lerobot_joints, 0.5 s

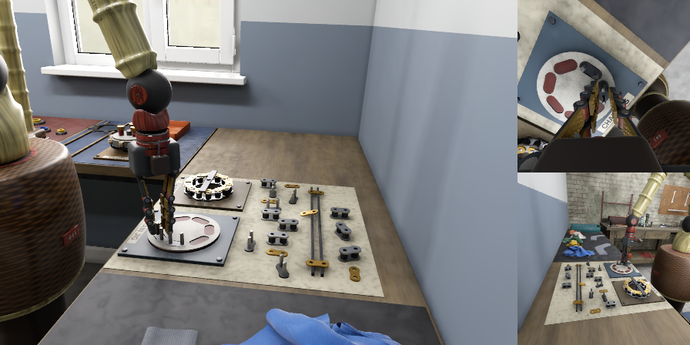R joints 7 6 38 112 0 23 45, 447 -48 851, 1 0 -100, -78 -63 0, 18. Torso joints 208. Base. Camera 749 -735 1261, -13 92 -37, 99 15 4
{"j1.pos": 6.6, "j2.pos": 6.4, "j3.pos": 37.7, "j4.pos": 112.4, "j5.pos": 0.0, "j6.pos": 22.8, "j7.pos": 44.6, "grip.pos": 14, "t1.pos": 208.1, "forward.pos": 0.0, "left.pos": 0.0, "turn_left.pos": 0.0}

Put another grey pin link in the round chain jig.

{"j1.pos": 4.8, "j2.pos": 10.2, "j3.pos": 32.5, "j4.pos": 104.2, "j5.pos": 0.2, "j6.pos": 32.7, "j7.pos": 60.9, "grip.pos": 14, "t1.pos": 208.1, "forward.pos": 0.0, "left.pos": 0.0, "turn_left.pos": 0.0}
